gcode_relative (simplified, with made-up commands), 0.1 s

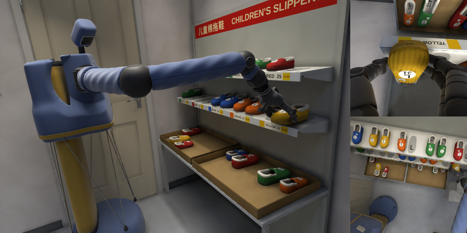R 931 -766 425, 65 10 -75, -13 99 2, 79, tips 0 -54 176, 15 47 178, -15 48 178. Base. Camera 171 -1548 729, 27 93 -26, 95 -31 -9

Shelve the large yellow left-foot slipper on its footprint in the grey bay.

G91 G1 X16.1 Y2.1 Z-3.6 A0.0 B0.0 C0.0 S64.3
